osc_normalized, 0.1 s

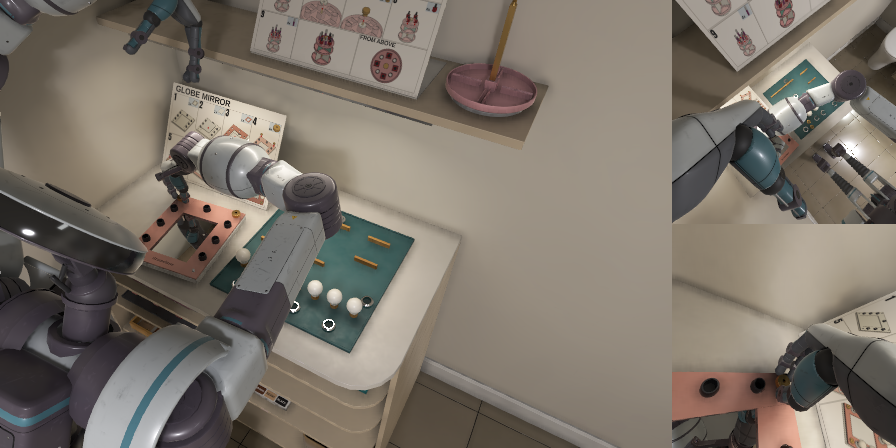R 712 359 47, 0 0 -100, 43 90 0, 17, tips 18 39 153, 34 76 154, 8 77 154. L 574 154 588, -68 0 -74, -71 27 65, 119, tips 21 14 152, 30 -130 154, 6 -130 154. Base. Camera -89 -512 1017, 65 28 -70, 42 -91 3

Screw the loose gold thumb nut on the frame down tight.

[-0.002, -0.003, 0.038, 0.000, 0.000, 0.005, 0.74, 0.002, -0.009, 0.004, 0.000, 0.000, 0.000, 0.000, 0.010, -0.001, 0.000, 0.000, 0.000, 0.000, 0.000, 0.000, -1.00, 0.000, 0.000, 0.000, 0.000, 0.000, 0.000, 0.000, 0.000, 0.000, 0.000, 0.000, 0.000]
